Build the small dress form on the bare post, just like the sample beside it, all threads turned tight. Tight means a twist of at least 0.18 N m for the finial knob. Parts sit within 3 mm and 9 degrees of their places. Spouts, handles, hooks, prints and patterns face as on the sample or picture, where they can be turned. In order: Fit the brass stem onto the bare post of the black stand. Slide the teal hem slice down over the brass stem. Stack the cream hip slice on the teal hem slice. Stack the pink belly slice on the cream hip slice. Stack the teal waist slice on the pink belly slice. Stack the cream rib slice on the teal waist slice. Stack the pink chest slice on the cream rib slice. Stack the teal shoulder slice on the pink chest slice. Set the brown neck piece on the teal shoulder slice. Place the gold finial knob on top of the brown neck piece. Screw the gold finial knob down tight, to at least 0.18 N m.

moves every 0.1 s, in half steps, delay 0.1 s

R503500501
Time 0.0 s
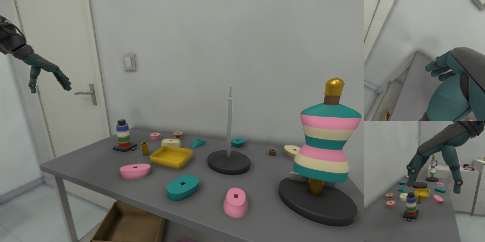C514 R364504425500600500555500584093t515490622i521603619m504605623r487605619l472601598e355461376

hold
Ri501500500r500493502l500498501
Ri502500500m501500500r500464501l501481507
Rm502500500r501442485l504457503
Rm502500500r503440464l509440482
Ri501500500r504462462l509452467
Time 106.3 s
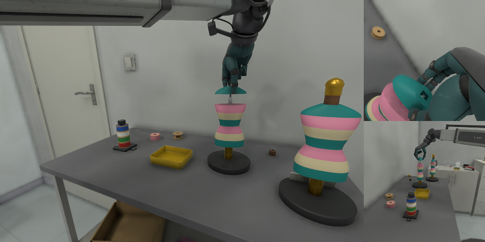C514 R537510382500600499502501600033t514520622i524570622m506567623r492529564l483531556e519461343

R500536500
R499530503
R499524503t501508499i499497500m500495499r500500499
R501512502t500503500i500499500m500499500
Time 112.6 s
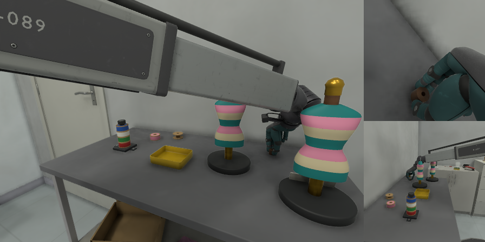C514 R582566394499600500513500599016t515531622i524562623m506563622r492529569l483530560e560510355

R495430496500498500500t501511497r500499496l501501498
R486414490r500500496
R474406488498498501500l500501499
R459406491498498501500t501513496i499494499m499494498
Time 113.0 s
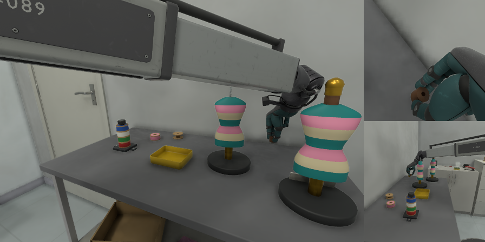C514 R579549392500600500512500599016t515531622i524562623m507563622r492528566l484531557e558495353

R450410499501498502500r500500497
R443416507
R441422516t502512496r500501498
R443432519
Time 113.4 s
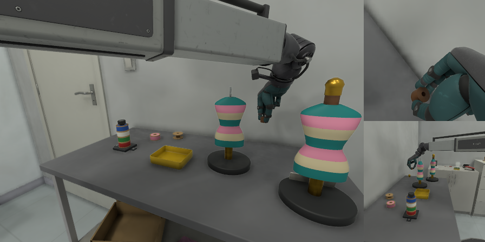C514 R568531393499600500511500599016t515532622i523562623m506563623r492528564l483531557e547479353

R453450520
R469468515
R486486509
hold
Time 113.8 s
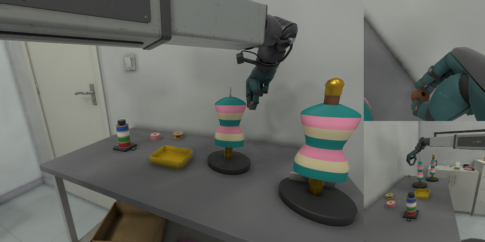C514 R561524396499600500511500599016t515532622i523562623m506563622r492529564l483531557e540473355

hold
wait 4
R501502502
hold
hold
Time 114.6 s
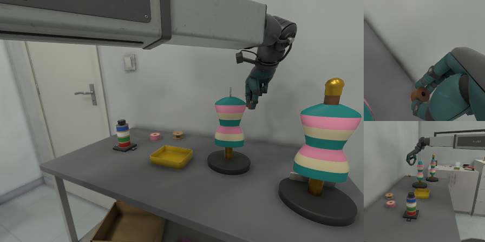C514 R561524396499600500511500599016t515532622i523562623m506563622r492529564l483531557e540473355

hold
B500497500
B499487499
B498472498
B497459497
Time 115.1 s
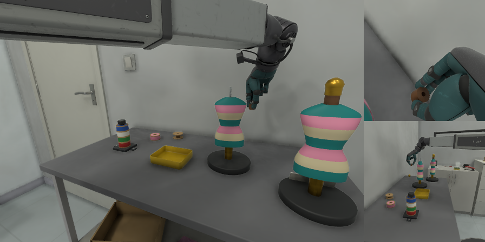C514 R563524395499600500511500599016t515532622i523562623m506563622r492529564l483531557e545473352

B497454497
B497457497
B498467498
B499483499
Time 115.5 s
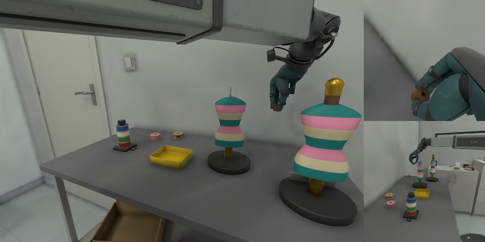C514 R581524384499600500512500599016t515532622i523562623m506563622r492529564l483531557e561473343

hold
hold
hold
hold
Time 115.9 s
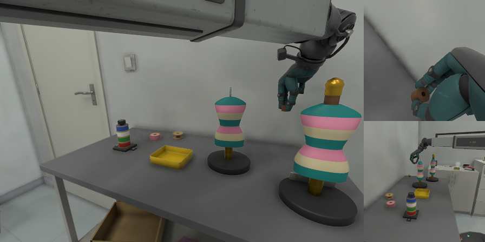C514 R582524383499600500512500599016t515532622i523562623m506563622r492529564l483531557e562473342

hold
hold
hold
R486490500
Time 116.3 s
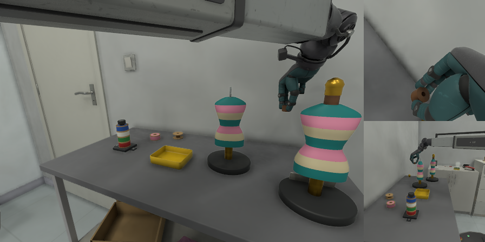C514 R583524383499600500512500599016t515532622i523562623m506563622r492529564l483531557e562473342

R469480496500502500500
R447466495
R433454495501502502500
R423446494
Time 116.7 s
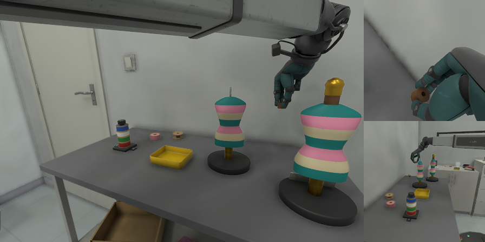C514 R575519382499600500513500599016t515532622i523562623m506563622r492529564l483531557e552468341

R420446496
R419446499
R419450499
R419454499
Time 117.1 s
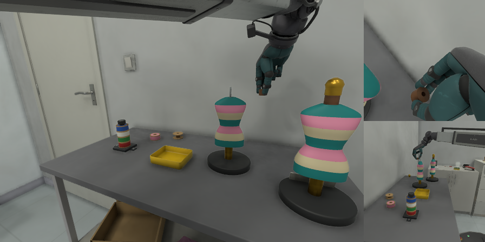C514 R558507381499600501514499599016t515532622i523562623m506563622r492529564l483531557e536458339

R422460500499498503500
R436472503
R454484503
R477494500
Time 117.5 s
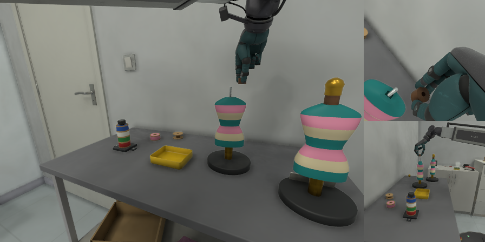C514 R543500381498600501513500599016t515532622i523562623m506563622r492529564l483531557e524453338

hold
R501500502
hold
R499502503
R489502502
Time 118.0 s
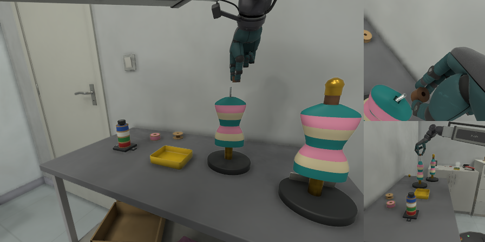C514 R541499381498600501513500599016t515532622i523562623m506563622r492529564l483531557e523453337

R481504503499500503500
R481510503
R487514501499500503500
R494510502
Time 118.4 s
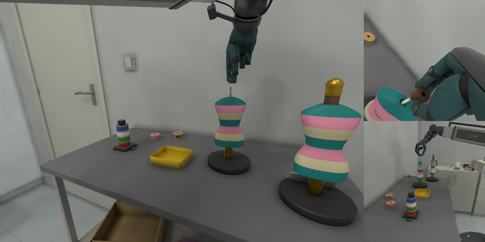C514 R538501381497600500513500599016t515532622i523562623m506563622r492529564l483531557e520455337

hold
R501502502
hold
hold
R501506502
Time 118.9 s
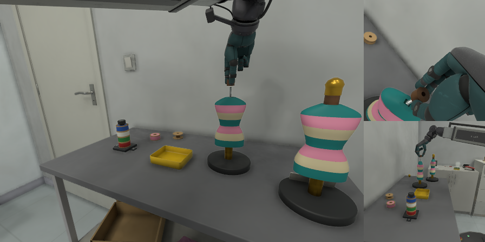C514 R537502381496600500513500599016t515532622i523562623m506563622r492529564l483531557e520455337

R503510501
R502516499
R500520500
R501524502
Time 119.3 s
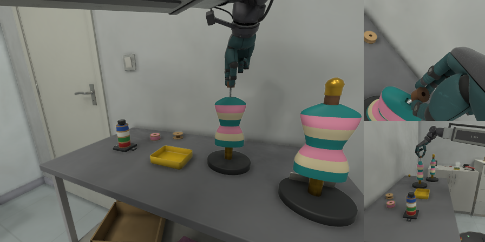C514 R537504381496600500513500599016t515532622i523562623m506563622r492529564l483531557e520458337

R501526502
R501528502
R501526502t501509497i500496499m500496499
R501516502t500503499i500499500m500499500
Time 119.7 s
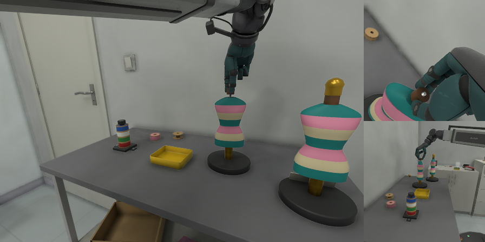C514 R537510381496600500513500599016t515532622i523562623m506563622r492529564l483531557e520462337

Rt500499500i500501500m500501500r500500501
R501500502r500500499
Rt500499500i500501500m500501500r500500499
Rt500499500i500501500m500501500r500500499
Rt500497500i500503500m500503500
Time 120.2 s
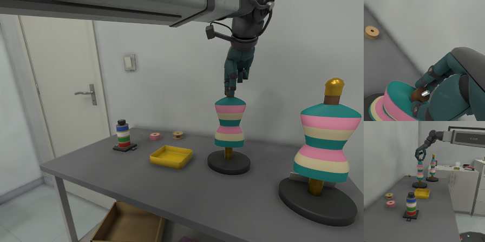C514 R537511381496600500513500599019t515529622i524564623m506565623r493529565l483531557e520462337

Rt500494500i500508500m500507500r500500503l500500503
Rt500492500i500510500m500508500r499501506l500500504
Rt500495500i500507500l500500509
Rl500500505
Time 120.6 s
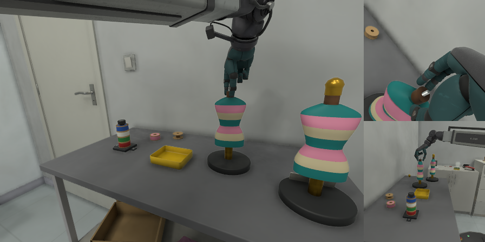C514 R537511381496600500513500599035t514522622i524573623m506572623r492530570l483531561e520462337

Rr500501503l500501507
R501490502r500501503l500501506
R500472500r500501503l500501506
R509458499500504500500r499501503l500501502
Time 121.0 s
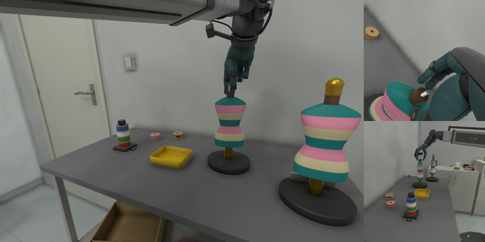C514 R537508381496600500513500599036t514522622i524574623m506573623r492531575l482531568e520460337

R528454499500510500500r499500502l500501502
R549470500500518500500t501498500i500501500m500502500r500500502l500501502
R575498500499526498500r500500501
R593526501499534498500
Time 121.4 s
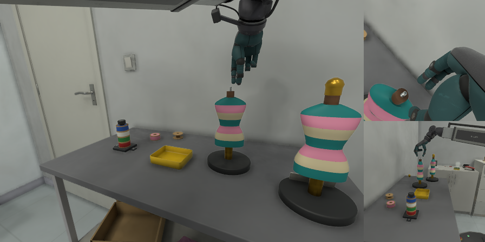C514 R547502380496600500525501597039t515521622i524574623m506575623r491531578l482532570e525455338

R598540505499536498500
R596546506501538497500
R592552508501538497500
R591558509499538498500
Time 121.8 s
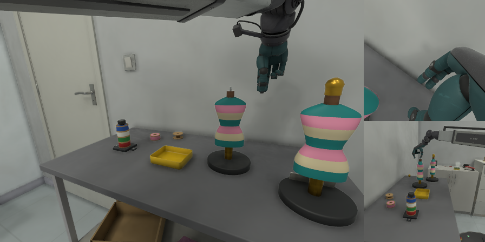C514 R566511381497600501549501587040t515520622i524575623m506575623r491531578l482532570e537463341

R590562512499536498500
R586566512498536497500
R583568512498538497500
R578568512501538497500
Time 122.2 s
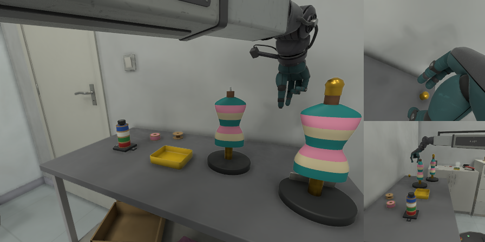C514 R584525383498600500570501571040t515520622i524575623m506575623r491531578l482532570e548473347

R576570511501538497500
R573568511498538497500
R572566509498536497500
R566564508499536498500
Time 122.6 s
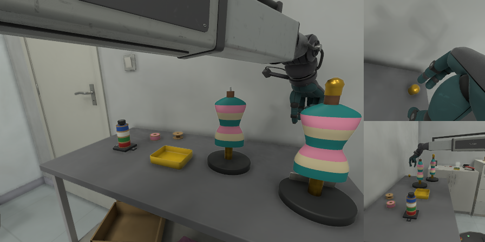C514 R600539385499600500587501550040t515520622i524575623m506575623r491531578l482532570e558485354

R564560504499538498500
R561558504499538498500
R559554503499536498500
R549548502499532498500
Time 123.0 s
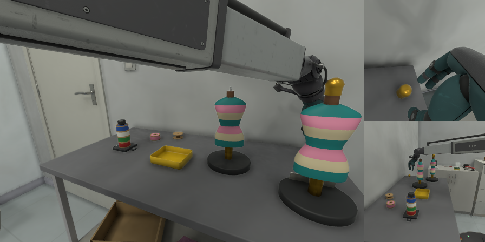C514 R613550386499600500597501525040t515520622i524575623m506575623r491531578l482532570e567496361

R536538501499524498500
R522526501497516499500
R510512501
hold
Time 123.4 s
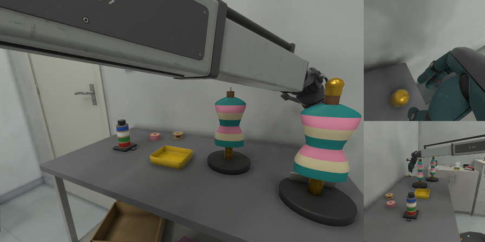C514 R618556386499600499599501513040t515520622i524575623m506575623r491531578l482532570e571501365

hold
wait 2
R499516510
R497532518
R497546521
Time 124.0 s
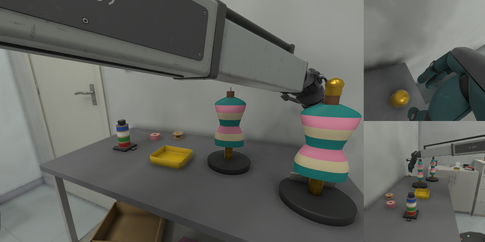C514 R618558387499600499599501513040t515520622i524575623m506575623r491531578l482532570e571504367

R497552514502500499500t500502500i500494500m500498500
R498544508t500505500i500491500m500495500
R499528503t500505500i500491500
R500514500t500505500i500491499m500495500
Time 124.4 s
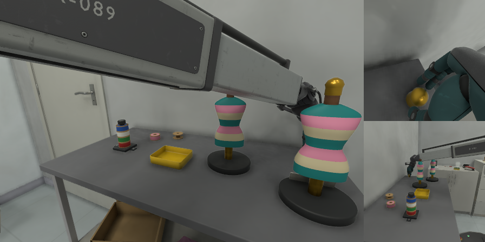C514 R618567390500600500599500513032t515523622i524568624m506572623r491531578l482532570e571511368

Rt500504500i500492499m500495500
R500500500t500504500i500494499m500495500
Rt500499500i499500500m500495500
Rm500495500
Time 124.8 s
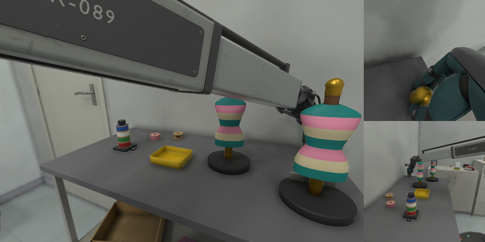C514 R618569389500600500599500513022t515526622i524561623m506566623r491531578l482532570e571512368

Ri500501500m500495500
Rm500495500
Rm500495500
Rt500507499i499497500m500498499
